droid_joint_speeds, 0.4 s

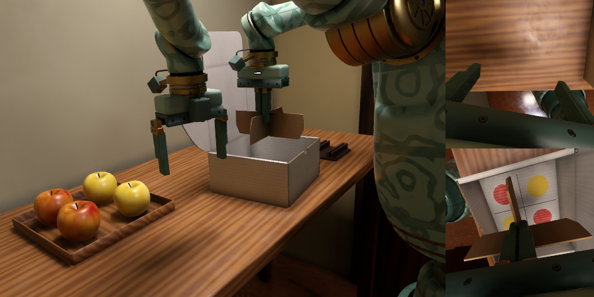R joints 113 -10 -103 79 134 -93 2, 421 125 181, 1 1 -100, 93 36 1, 2. L joints -3 120 -5 134 119 -67 61, 338 370 157, 0 0 -100, 0 -100 0, 110. Torso joints 294. Base. Camera -177 661 352, 79 -54 -29, -58 -81 -6

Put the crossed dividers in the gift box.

[-0.04, 0.01, -0.02, -0.01, -0.04, 0.02, -0.02, 1.00, 0.00, 0.00, 0.00, 0.00, 0.00, 0.00, 0.00, 0.00, 0.000, 0.000, 0.000, 0.000]
